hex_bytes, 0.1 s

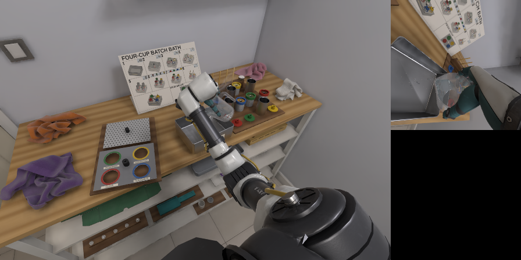R 84 473 613, 48 86 16, -24 -5 97, 87, tips 15 -7 124, 23 96 125, 4 94 126, -12 87 122, -28 91 108. Base. Head -37 45. Camera 638, 0 71 70, 100 -1 0

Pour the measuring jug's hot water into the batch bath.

80A7FB7FD7FE7B97FF406800800800800800800800800800800800800800800800800800800800800
